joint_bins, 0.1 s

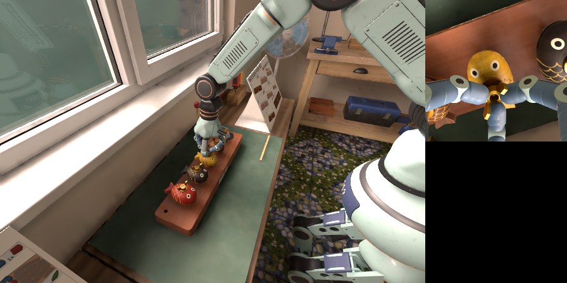R joints -1 38 94 9 38 -46, 526 36 114, 3 10 -99, 76 64 9, 11, tips 0 -17 132, 12 6 132, -9 6 132. Torso joints 254. Base. Camera 297 513 592, 31 -72 -63, -92 -39 -1

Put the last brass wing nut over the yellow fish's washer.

127 127 131 123 123 176 0 128 128 128 128 128 128 128 128 128 128 128 128 128
